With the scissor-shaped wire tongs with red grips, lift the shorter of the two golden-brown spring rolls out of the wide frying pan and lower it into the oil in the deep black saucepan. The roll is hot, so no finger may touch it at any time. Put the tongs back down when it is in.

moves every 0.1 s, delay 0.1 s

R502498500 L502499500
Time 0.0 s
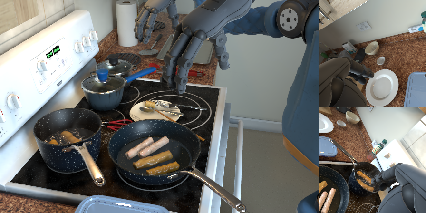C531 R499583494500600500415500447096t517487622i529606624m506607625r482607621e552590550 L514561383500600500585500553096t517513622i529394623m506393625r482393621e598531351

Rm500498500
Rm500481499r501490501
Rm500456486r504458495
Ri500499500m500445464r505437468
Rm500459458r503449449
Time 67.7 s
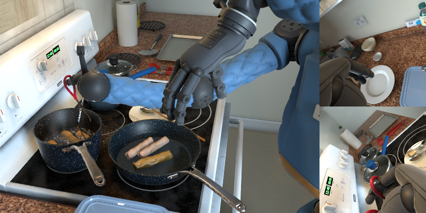C531 R435610474418528551558532575001t511535621i525560623m506545563r486543556e526612460 L514576383500600500585500553096t517513622i529394623m506393625r482393621e598543350

hold
hold
hold
hold
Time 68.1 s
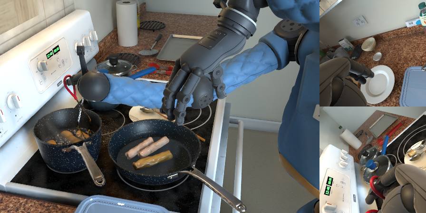C531 R435610474418528551558532575001t511535621i525560623m506545563r486543556e526612460 L514576383500600500585500553096t517513622i529394623m506393625r482393621e598543350

hold
Ri500492498
R503498501501499500500t501504499i500496499
R503498501503499499500t500499500i500499500
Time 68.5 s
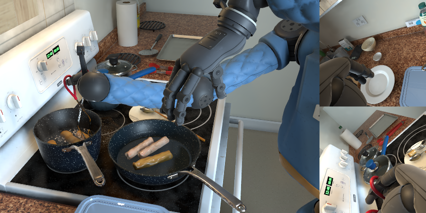C531 R435610474418528550558532575001t511535621i525560623m506545563r486543556e526612460 L514576383500600500585500553096t517513622i529394623m506393625r482393621e598543350

R504498502505498497500i500501500
R505497503507498496500t500499500i500502500
R505498503507498495500t500498500i500502500
R505498503507498496500t500497500i500503500
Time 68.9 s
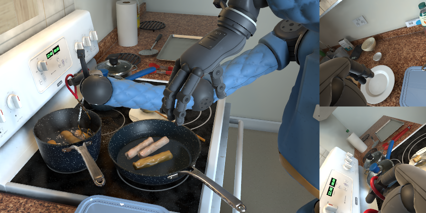C531 R436610475418528550557523579004t511533622i525562623m506545563r486543556e526614461 L514576383500600500585500553096t517513622i529394623m506393625r482393621e598543350

R504498502505498497500t503491501i501507501m500499505r500498504
R503498501503499498500t505489501i501510501m500498507r500497506
Rt506489501i501510501m500498508r500497506
Rt506492501i501508501m500500506r500499506
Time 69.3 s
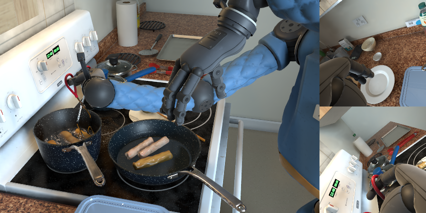C531 R437610476418528550556515582017t514523623i526571624m506543569r487541561e527617463 L514576383500600500585500553096t517513622i529394623m506393625r482393621e598543350

Rt505495501m500501504
Rt501505500i500497500m500501503r500500503
Rt499514498i499488498m500500499r500500499
Rt499520496i498483496m500500497r500500497
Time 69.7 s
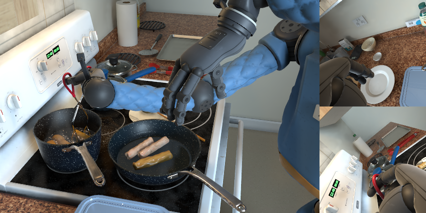C531 R437610476418528551556515582022t518521623i526574625m506544574r487540566e527617463 L514576383500600500585500553096t517513622i529394623m506393625r482393621e598543350

Ri499487497
Rt501508499i500494499m500500497r500500497
Rt501500501i500501501m500500497r500500497
R502497500t500497501i500503501m500500497
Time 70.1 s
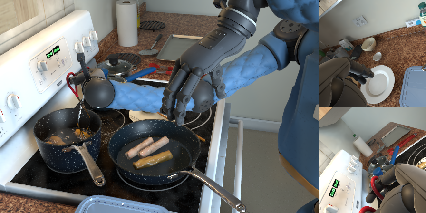C531 R437610476418528551556515582001t517535621i525562623m506544570r487540562e527617463 L514576383500600500585500553096t517513622i529394623m506393625r482393621e598543350

Rt500496501i500504501m500500497r500501497
Rt500495501i501504501m500501498r500501499
Rt500496501i500504501m500501500r500501500
Rt500497501m500500502r500500502
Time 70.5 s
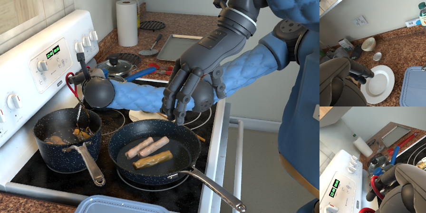C531 R437610476418528551556515582008t517530623i525566624m506544567r487541559e527616463 L514576383500600500585500553096t517513622i529394623m506393625r482393621e598543350

Rt500498500i500502500m500500503r500500503
Rt500498500i500502500m500499503
Rm500500503r500500503
hold
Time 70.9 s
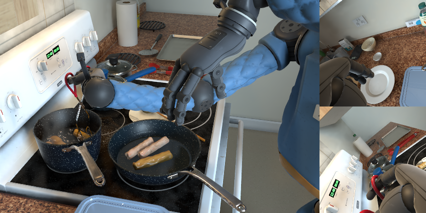C531 R437610476418528551556515582012t517528623i526569624m506544570r487541562e527616463 L514576383500600500585500553096t517513622i529394623m506393625r482393621e598543350

Rm500500502
R502496499r500499501
R502491500
R502486500m500500501r500500501
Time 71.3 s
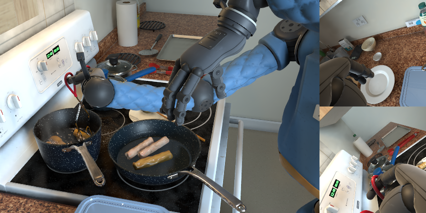C531 R436609476418528551556515582013t517527623i526570624m506544572r487540564e527616463 L514576383500600500585500553096t517513622i529394623m506393625r482393621e598543350

R502481500
R502477499
R501474499
R501472499t500499500i500501500
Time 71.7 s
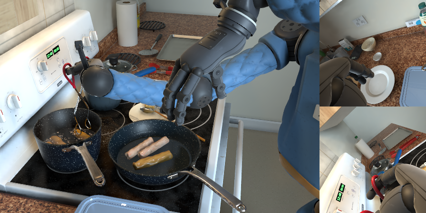C531 R436601476418528551556515582013t517527623i526570624m506544573r487541565e525613462 L514576383500600500585500553096t517513622i529394623m506393625r482393621e598543350

R501472498
R501477498
R502487499
hold
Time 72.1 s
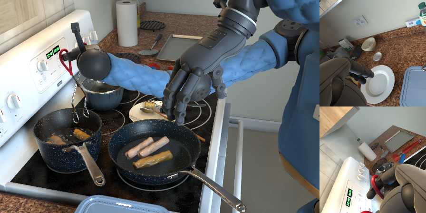C531 R436591475419528551556515582014t517526623i526571624m506544573r487541565e523606461 L514576383500600500585500553096t517513622i529394623m506393625r482393621e598543350

R502499500
hold
R502494500t502502500i500497500
R503482500t502507499i499491499m500500499r500500499
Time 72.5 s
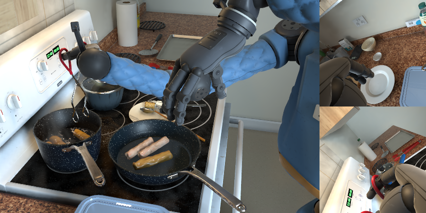C531 R436591475418528551556515582014t517526623i526571624m506544573r487541565e523606461 L514576383500600500585500553096t517513622i529394623m506393625r482393621e598543350

R503471500500497500500t502513497i499487497m500500497r500500497
R504466501500492501500t502513497i499488497
R505470504500486501500t501512497i499490497m500500497r500500497e501511505
R505481507500481500500m500500497r500500497
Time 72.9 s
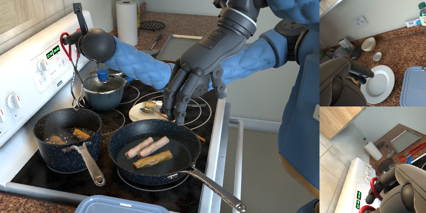C531 R436579475414528543548515586000t519537621i525559622m506544570r487541562e522604462 L514576383500600500585500553096t517513622i529394623m506393625r482393621e598543350

R505490507500478501500t500506499m500500497
R505495507500476501500t500505499i500495499m500500497r500500497
R506496507500475501500
R506496507500476501500t500504499i499494499m500500497r500501498
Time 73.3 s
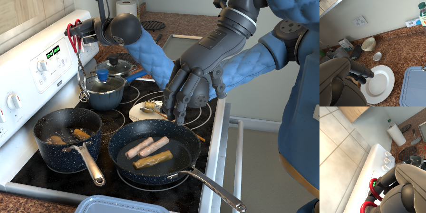C531 R437576477405528511515516598000t518542620i524556622m506544567r487541559e525616468 L514576383500600500585500553096t517513622i529394623m506393625r482393621e598543350

R505496507500476501500e505518524
R504496507500475501500t501506499i500493498m500501498r500501499e504514525
R504496507500475501500e504511524
R504496507499476501500t501507498i499493497r500501499
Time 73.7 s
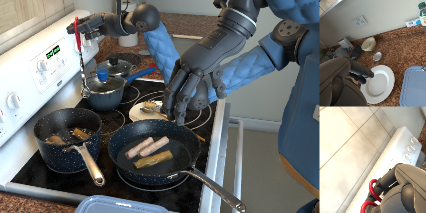C531 R439575479407527474477516596000t518543621i524554623m506544564r487542557e527625479 L514576383500600500585500553096t517513622i529394623m506393625r482393621e598543350

R503496507499476500500t501507498i499492497
R503496506500475500500i499491497
R503496506500475501500
R503496506499475501500t501507498i499490496e499496525
